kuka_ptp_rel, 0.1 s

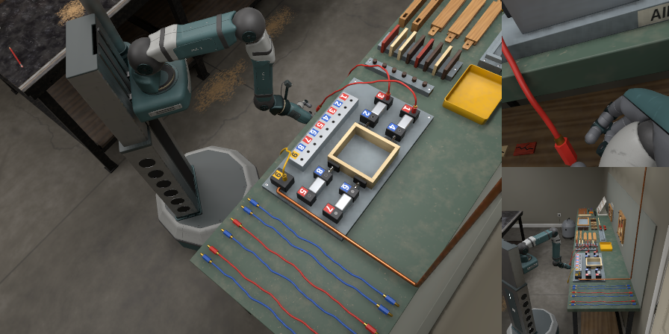R joints 11 73 114 -55 82, 571 -62 736, 65 48 -59, 37 -88 -31, 14, tips 17 27 106, 17 68 108, 6 44 74. Torso joints 694. Base. Camera 327 -1014 2100, -3 50 -87, 96 -22 -16

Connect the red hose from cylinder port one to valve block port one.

PTP_REL {A1 -0.42, A2 0.38, A3 -1.38, A4 0.85, A5 0.03}
GRIP(14.3)
